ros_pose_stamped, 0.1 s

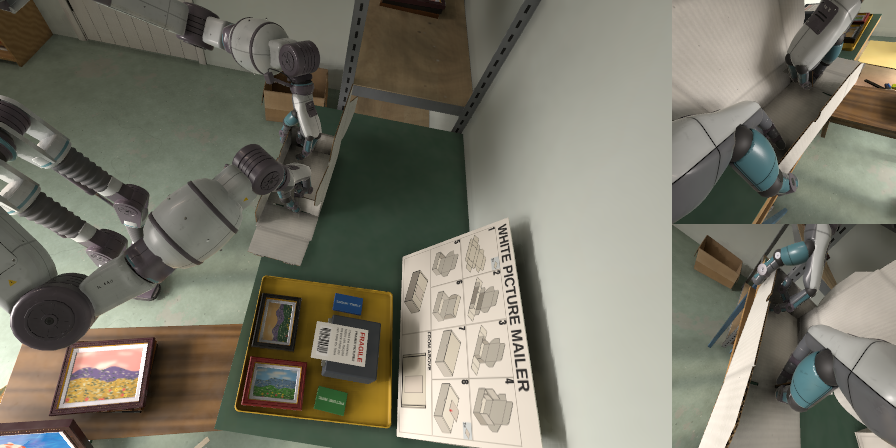R 743 -26 875, 22 -14 -96, 41 91 -4, 0, tips 19 41 153, 27 58 152, 9 57 77. L 687 165 878, -34 -9 -94, -79 57 23, 30, tips 22 -21 154, 22 -89 153, 8 -54 92. Base. Camera 818 -557 1692, 4 51 -86, 98 14 12
right_pose: {position: {x: 0.7431, y: -0.0255, z: 0.8749}, orientation: {x: 0.205, y: 0.970, z: -0.047, w: 0.126}}
right_gripper: {position: 0.0000}
right_thumb: {thumb_x: 0.0189, thumb_y: 0.0410, thumb_z: 0.1527}
right_index: {index_x: 0.0265, index_y: 0.0583, index_z: 0.1519}
right_middle: {middle_x: 0.0086, middle_y: 0.0565, middle_z: 0.0770}
left_pose: {position: {x: 0.6870, y: 0.1646, z: 0.8782}, orientation: {x: 0.463, y: -0.868, z: -0.040, w: 0.173}}
left_gripper: {position: 0.0305}
left_thumb: {thumb_x: 0.0216, thumb_y: -0.0205, thumb_z: 0.1536}
left_index: {index_x: 0.0224, index_y: -0.0887, index_z: 0.1534}
left_middle: {middle_x: 0.0084, middle_y: -0.0542, middle_z: 0.0924}
base: {forward: 0.0000, left: 0.0000, turn_left: 0.000}

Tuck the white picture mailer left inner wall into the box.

right_pose: {position: {x: 0.7450, y: -0.0253, z: 0.8713}, orientation: {x: 0.206, y: 0.970, z: -0.045, w: 0.120}}
right_thumb: {thumb_x: 0.0226, thumb_y: 0.0537, thumb_z: 0.1496}
right_index: {index_x: 0.0271, index_y: 0.0538, index_z: 0.1499}
right_middle: {middle_x: 0.0084, middle_y: 0.0558, middle_z: 0.0783}
left_pose: {position: {x: 0.6830, y: 0.1673, z: 0.8555}, orientation: {x: 0.464, y: -0.864, z: -0.059, w: 0.186}}
left_gripper: {position: 0.0349}
left_thumb: {thumb_x: 0.0206, thumb_y: -0.0225, thumb_z: 0.1526}
left_index: {index_x: 0.0204, index_y: -0.1017, index_z: 0.1554}
left_middle: {middle_x: 0.0084, middle_y: -0.0544, middle_z: 0.0925}
base: {forward: -0.0001, left: 0.0000, turn_left: 0.000}
